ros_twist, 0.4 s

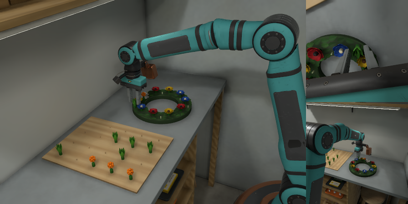R 776 100 61, 0 0 -100, 100 6 0, 32. Camera 36 915 692, 53 -68 -51, -80 -60 -4

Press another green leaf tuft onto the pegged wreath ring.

twist: {linear: {x: -0.007, y: 0.023, z: 0.058}, angular: {x: 0.00, y: 0.00, z: 0.00}}
gripper: {position: 0.032}
